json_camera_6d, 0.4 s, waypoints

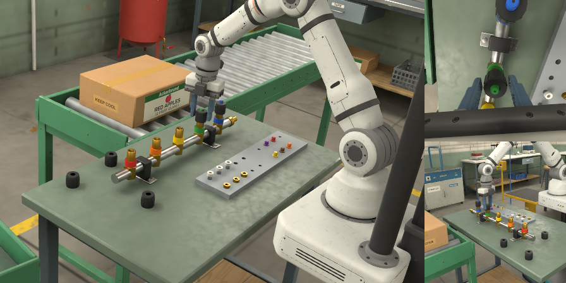R -34 -84 1819, -12 89 45, 93 26 -27, 43. Base. Camera 866, 12 -89 -45
{"arm": {"position": [-0.034, -0.084, 1.819], "rotation": [0.353, -0.384, 0.853, 0.928, 0.260, -0.267], "gripper": 0.043}, "base": [0.000, 0.000, 0.000]}

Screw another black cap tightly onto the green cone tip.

{"arm": {"position": [-0.034, -0.083, 1.819], "rotation": [0.351, -0.385, 0.854, 0.929, 0.258, -0.265], "gripper": 0.020}, "base": [0.000, 0.000, 0.000]}
